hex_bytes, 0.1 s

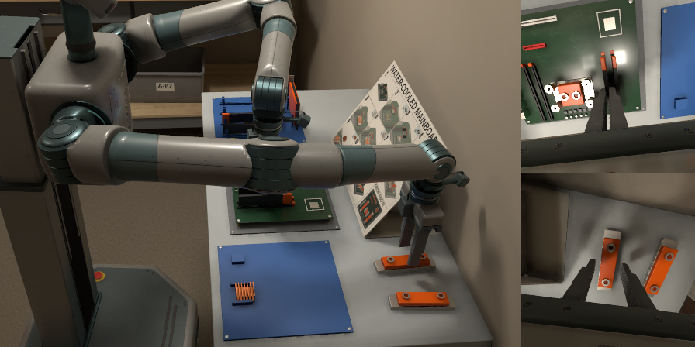R 373 962 960, 0 100 0, 14 0 -99, 50. L 42 931 1152, 0 100 0, 11 0 -99, 6. Base. Camera 1863, 2 61 79, 100 -4 0

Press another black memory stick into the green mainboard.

8008008008008008009CA801803807800800800FFF800800800
